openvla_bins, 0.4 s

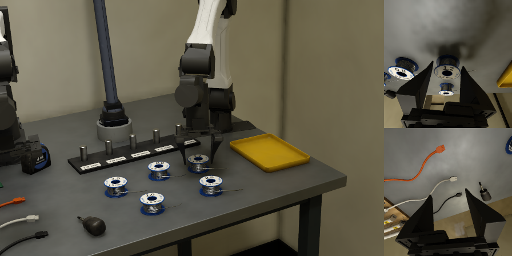R -376 88 1350, 8 92 38, 95 -19 25, 75. L 15 80 1612, 4 99 10, 100 -4 5, 64. Camera 688, -2 -93 -37

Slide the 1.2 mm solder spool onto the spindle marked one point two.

128 128 128 128 128 128 255 128 127 129 129 129 128 148
